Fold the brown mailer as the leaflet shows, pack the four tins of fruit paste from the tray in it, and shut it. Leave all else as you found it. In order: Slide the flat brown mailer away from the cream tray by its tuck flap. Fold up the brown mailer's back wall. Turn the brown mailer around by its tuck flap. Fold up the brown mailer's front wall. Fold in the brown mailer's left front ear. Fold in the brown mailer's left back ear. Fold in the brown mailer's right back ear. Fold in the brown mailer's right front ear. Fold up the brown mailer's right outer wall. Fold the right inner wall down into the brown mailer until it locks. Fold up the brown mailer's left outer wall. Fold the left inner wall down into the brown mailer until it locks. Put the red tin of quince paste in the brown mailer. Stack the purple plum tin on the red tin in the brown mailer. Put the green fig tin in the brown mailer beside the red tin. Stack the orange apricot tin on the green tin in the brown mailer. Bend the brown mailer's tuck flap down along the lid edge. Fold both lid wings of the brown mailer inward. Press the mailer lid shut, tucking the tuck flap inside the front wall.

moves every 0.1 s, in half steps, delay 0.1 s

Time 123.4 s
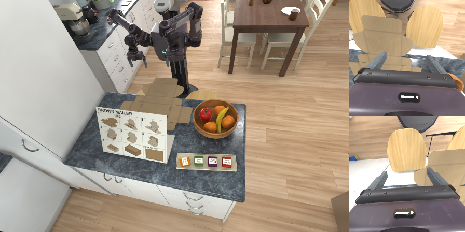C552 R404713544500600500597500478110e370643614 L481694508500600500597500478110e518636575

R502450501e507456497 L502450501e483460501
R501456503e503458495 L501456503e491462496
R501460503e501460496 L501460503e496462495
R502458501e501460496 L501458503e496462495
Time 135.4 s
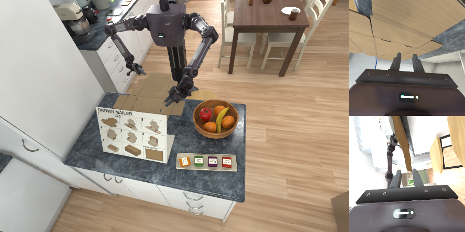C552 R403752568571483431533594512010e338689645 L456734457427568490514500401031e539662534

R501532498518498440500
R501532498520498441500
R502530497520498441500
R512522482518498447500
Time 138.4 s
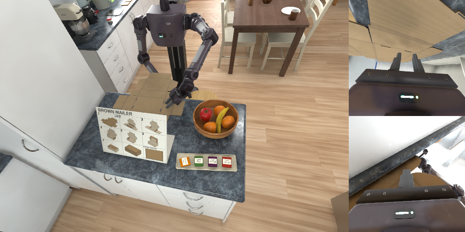C552 R452756502532450419593501536000e398743614 L456739457427568490514500401031e539664533

hold
hold
R502488487 L506512499
R504478472 L511526498498498499500
R504470472e494492472 L511536498
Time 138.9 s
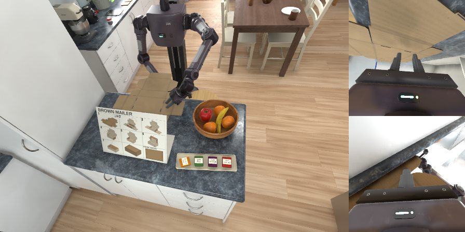C552 R453754500532450419593500536000e399742612 L457741457427568490514500401031e539666533

R501464481504502501500e475490483 L506536499
R499456494514506504500 L502530501
R497450501523508508500 L501528506501500498500
R496448492529510510500 L500530507
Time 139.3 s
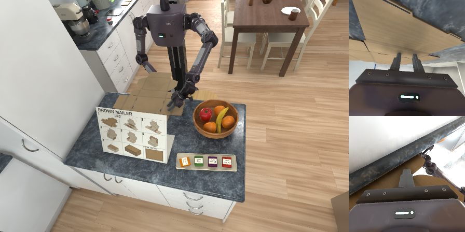C552 R453746497530457415594500534000e389740612 L458745455426567488514499401030e538669533

R494446479532512509500
R493448467532512509500
R490452457532510509500
R485462450531510508500
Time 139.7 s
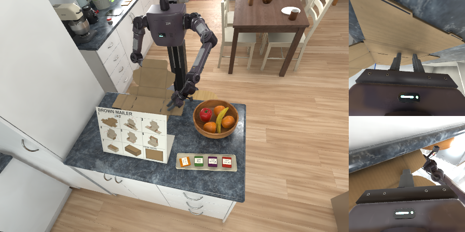C552 R452736492525482405597500526000e382737610 L458745455426566489514499401030e538670533

R486474445532510507500
R485488440532510507500
R485500440530508505500e512484450
R485512447528508504500
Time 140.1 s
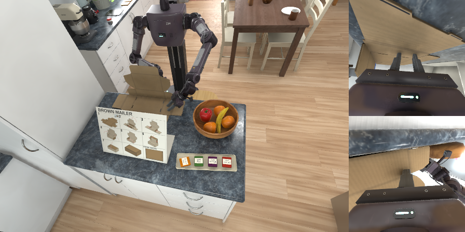C552 R449732481519508402598500519000e383734601 L458745455426566489514499401030e538670533

R488516456522508503500
R492514473513504502500
R496508488
hold
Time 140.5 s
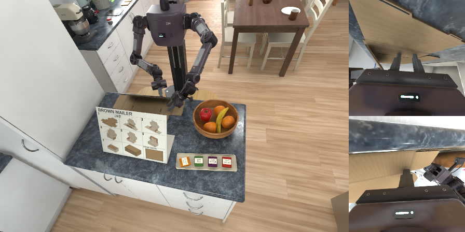C552 R448734473515521403599500515000e386733597 L458745455425566489514499401030e538670533

hold
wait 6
R498504499
R499502504497500501500
R504498519488498499500
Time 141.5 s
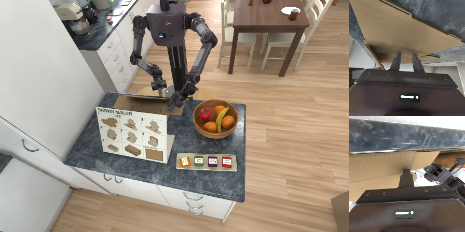C552 R448733474515521403599500515000e385733597 L458745455425566489514499401030e538670533

R509496537478494497500
R512498551473492494500
R513502559468490493500
R511512563468490493500
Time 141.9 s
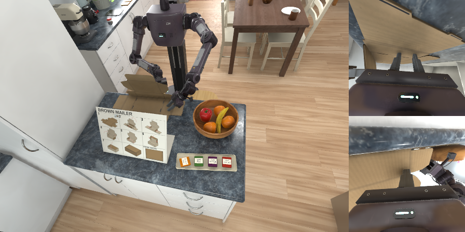C552 R450732484521501402598500521000e382736605 L458745455426566489514499401030e538670533

R506522567470492495500
R495526573479496496500e480504549
R482524577491498496500
R481516557
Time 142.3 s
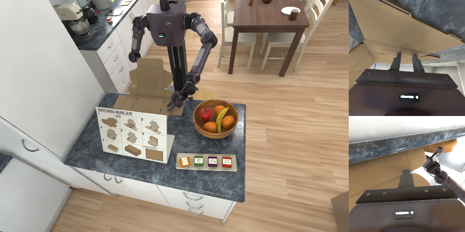C552 R449736499524485404597500525000e377737616 L458745455426566489514499401030e538669533

R489508531
R497502512
R501502503
hold
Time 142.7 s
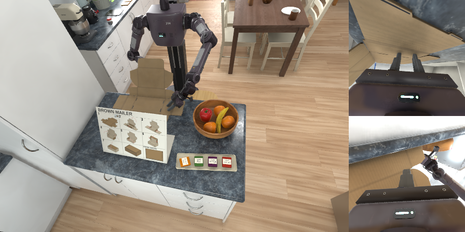C552 R447737504524485404597500525000e375736620 L458745455426566489514499401030e538670533

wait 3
R499502497
R501502496
hold
hold
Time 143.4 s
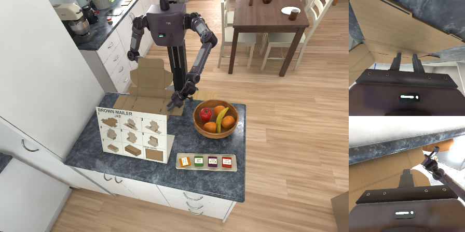C552 R447738503524485404597500525000e375736619 L458745455426566489514499401030e538670533

hold
R480500508503496502500 L506510509
R456500519508492503500 L513484509501500491500
R429500532512488503500 L526450508496500488500
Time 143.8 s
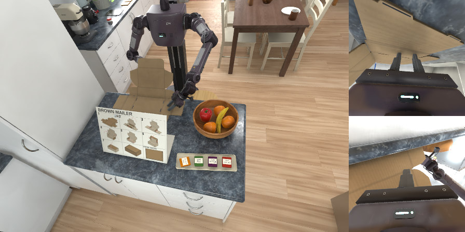C552 R443738505527488405596500527000e369734622 L460744456427568489515500401031e539667533

R412496542515486503500 L538416511493502486540
R406494551515484503500 L548408525491502482540e538432523
R406496548515484503500 L547412534487502480540e543440529
R406498543517484504500 L539416543488502478540
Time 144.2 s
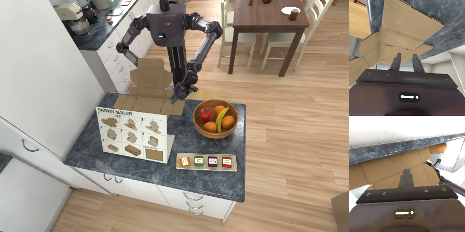C552 R422737514538500408592499538000e349715632 L469726460436576484513491401040e549653539

R406500541517484504500 L527416549488502478540e531446533
R403500541517484504500 L521414555488502478540e526448534
R404498544517484504500 L522412558488502478531
R406496543517484504500 L521412559488502478500
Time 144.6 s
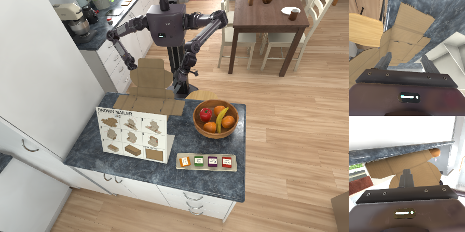C552 R401737523549513414587496549000e337689641 L474707471449583478509480403098e557641548

R407498542517484504500 L518418560491502477500
R406492536517484504500 L503430567491502477500
R404484530517484504500 L489442579488502478500
R404474522517484504500 L477454585488502478500e484450528
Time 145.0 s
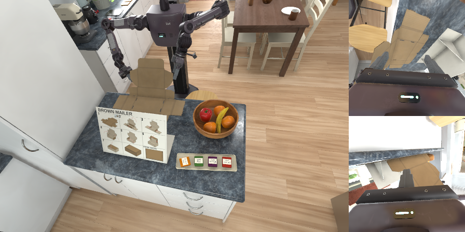C552 R380735530559525423581491558000e336669645 L475692486464589471504470405100e558631555

R407470517517486504500 L471460591490502479500e473448526
R425472512513488502500 L470462593490502479500
R446480510509490501500 L470464593490502479500
R471488505506494502500 L466466588490502479500
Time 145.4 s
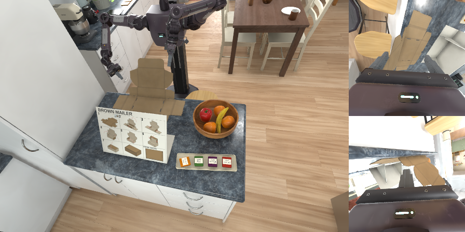C552 R363730533565534432575486565000e336662646 L468683506478591464497462407100e552620561

L460470582490502479500e431440531
L444482563488502478500e406440529
L426494547488502478500e384452516
L410502534490502479500e367466513
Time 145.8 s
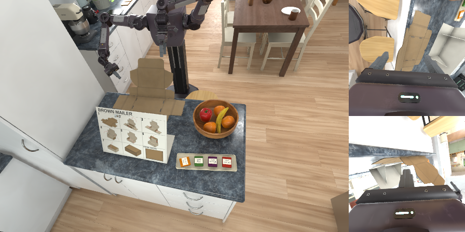C552 R362729533565535433574486565000e336662646 L455679520493589456489455411100e533608566

R502500501 L406506526489502481460e361480518
L410510524491504482460e365494523
L423516518491502484460e377500534
L451532498492502490500e413510519
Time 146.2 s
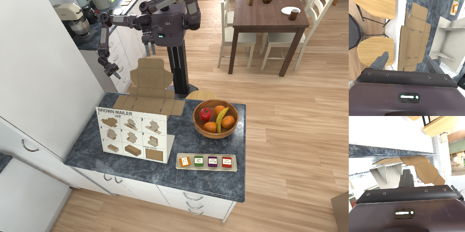C552 R361730533565535433574485565000e336662646 L435681524505586450481452415099e504605572

L480548480496502495500e451520491
L500556467498500499460e473524472
L508554467500500500460e484522470
L506536480500500500460
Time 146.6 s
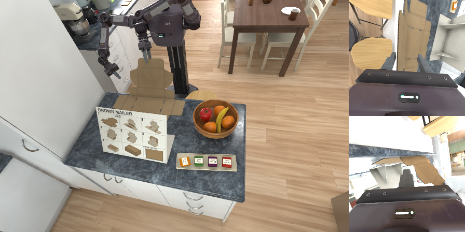C552 R362729533565535433575486565000e336662646 L432693518508585448479451415056e497609568

L504514493499500502460
L502502501499500502460
L503500502500502500473
L506498499
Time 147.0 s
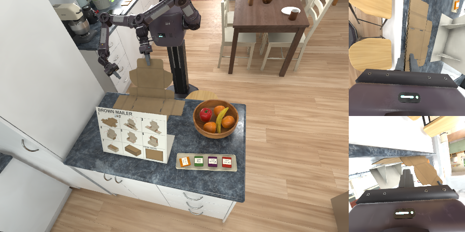C552 R362729533565535433574486565000e336662646 L432695517507585448479450416002e497610567

L512498496502506501500
L532494485504518498500
L551490474507532497500
L566488465509542497500
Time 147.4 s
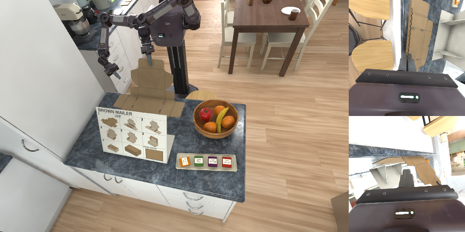C552 R361730533565535433574485565000e336662646 L438694513501587450467453418002e507609564

L571488461511548495500
L568488459510548492500
L561488462508548491500e579518483
L553488460507550490500e568526478
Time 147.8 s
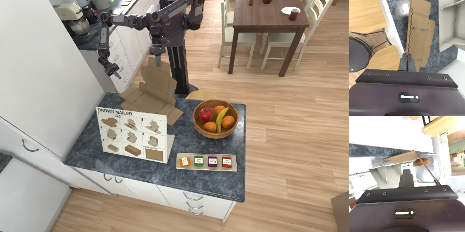C552 R362729533565535433574486565000e336662646 L452692504488591459437462433002e529610561

L549490458507550490500e553530478
L544490459505550489500e537526481
R503498502499500502500 L537490462505550489500e520524480
R507498497498496506500 L529490464503550488500e504520479
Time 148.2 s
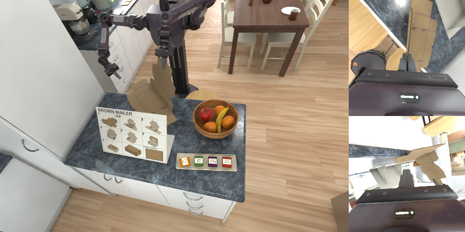C552 R362730533565535433574486565000e336662646 L462689494481594472411471464002e539616557

R512498493498490513500 L523492465502550487500
R519498486496484521500 L514492464502550487500e475508483
R524498482496480528500 L510494463499550487500e466508480
R526498479496478531500 L502494465499550487500e458510480
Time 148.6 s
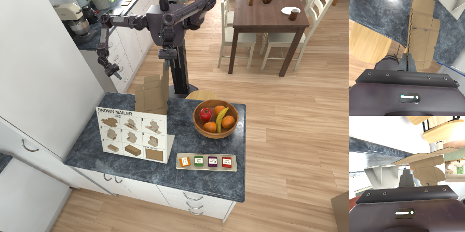C552 R365730529567543439568498573000e335667644 L465688487481596480402480496002e535618554

R527496482496478531500 L498494467497550486500e448508480
R527496484496478531500e498574460 L489494469496550488500e443510481
R527498484498476532500e501564448 L484496473495550489500e439510484
R530498484498476532500 L481496475493552488500e436508489
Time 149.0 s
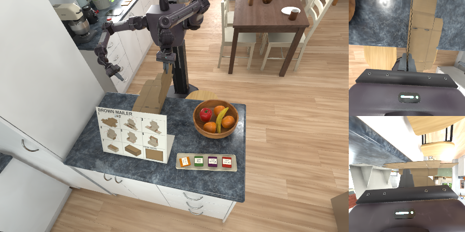C552 R370729525564557449553515583000e335681637 L462688480483598486406489534002e524620550

R531498482496476531500 L478496478493552488500e435510490
R529498481496476531500 L473498487492550490500e438512492
R528500480498478532500 L468498491491550492500e441514495
R529500478496480531500 L464498496491550492500e445512497
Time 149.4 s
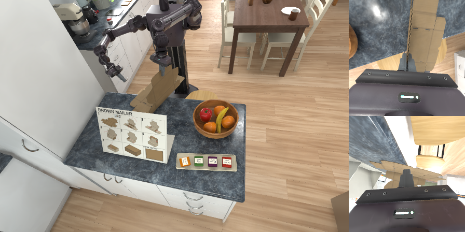C552 R376729520558570458532528590000e336687624 L456687475486598487426498567002e512622549

R534502474497480527500 L462500499489550491500e451512498
R547508462498486518500e516506429 L460500502488550492500e457512500
R561514447498494511500 L456502505489550495500
R571516437 L457502507489550495500
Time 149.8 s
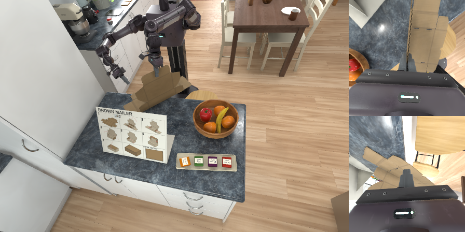C552 R386731511551577462518534592000e340689610 L446687475486598485457508590002e503623549

R576518433 L453504510488552497500
R577520431500500500500 L452504511487550498500
R576522433 L452506511488550499500
R576522433 L452508511488548499500
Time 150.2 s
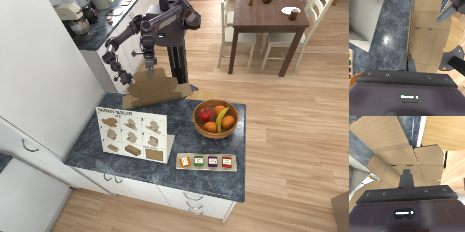C552 R403736496551577462517534592000e349694593 L435687477482597482494517598002e499622551

R575524434 L457508510490544501500
R566526443 L473506508493530500500
R556532455 L488504507497516501540
R535532473 L498502506500506500540
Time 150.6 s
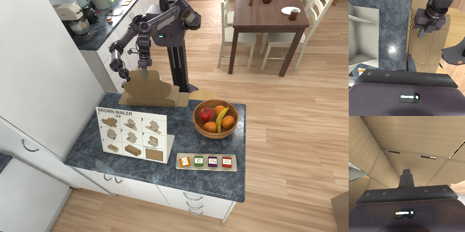C552 R417743483551577462517534592000e360696580 L428688478477596481518523596002e498622551

R514532490 L502502504500502500540
R502524501 L502500504500500500540
R501526503 L502500501500498500540
L504502498500498500540
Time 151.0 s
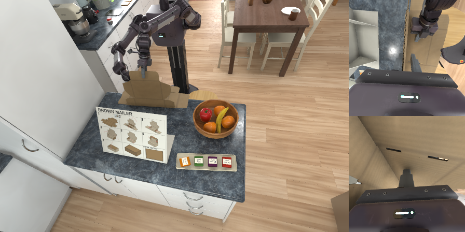C552 R419745481552576461518536592000e362697579 L428688479477595481519523595035e498623551

L504502498500500500540
L502502497502500501540
L502500497502500501540
L503500499501500498540
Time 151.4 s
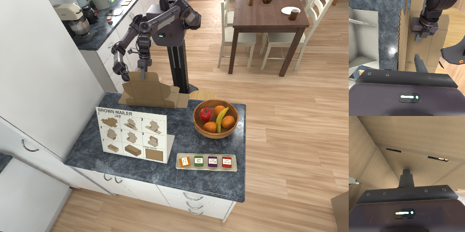C552 R419745481552576461518536592000e362697579 L428688478477595482518523596053e498623551

L503500499500500500540
L503500499500500500540
R502526504 L503500499500498500528
hold
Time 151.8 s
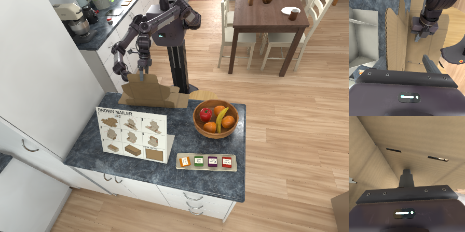C552 R419745481552576461518536592000e362697579 L428688478477596481518523596103e498623551

hold
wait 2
L504500498
L505502496
L506502494
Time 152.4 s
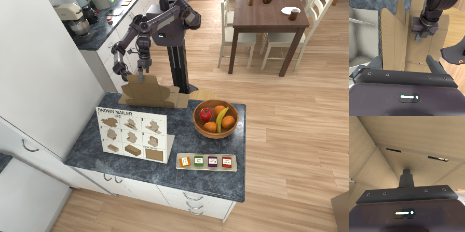C552 R419745481552576461518536592000e362697579 L428689478477596481518523596110e498623551

hold
L504500498
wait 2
L508480503
L513456509
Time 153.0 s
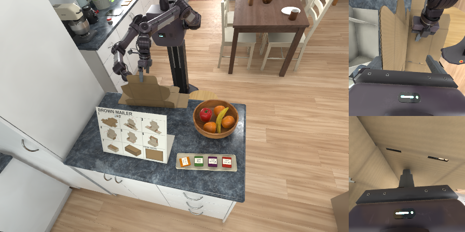C552 R419745481552576461518536592000e362697579 L429688478477596481518523596110e498622551

L523438515501496503500
L534438525503488507460
L544462534506472513460
L551492546507460519460
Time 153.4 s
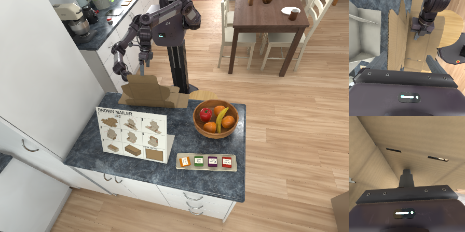C552 R419745481552576461518536592000e362697579 L434676483475595481510523597110e508616555

L555508551508454524500
L557512552508450527460
R501526503507502504500 L554518553509450525460
R501526503508502506500 L547524553509450523460
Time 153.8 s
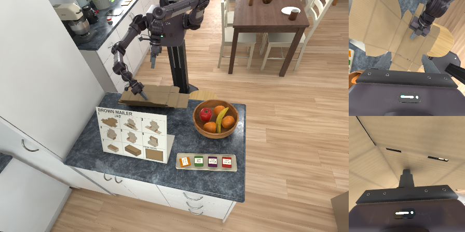C552 R419745481552576461518535592000e362697579 L446677494466590474471516594070e536618555

R501528503512502511500 L535538549508450524460
R501528503518504517500 L522552546509450525460
R500530500521506519500 L515562543509448525466
R500530500521506519500 L508566542509448525500e530528494
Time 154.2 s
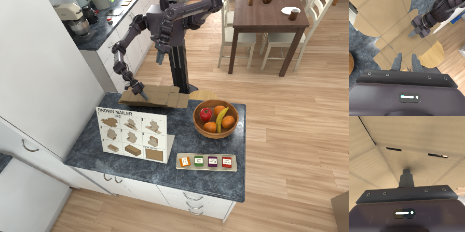C552 R419745481544583467517529594000e367692573 L452686505460585465436502577012e551626554

R499530502521506519500 L508566542509450525500
R497530501521506519500 L510566540509450525500
R497532501521506519500 L508564542509448525500
R497532501519506518500 L508566542508450524500
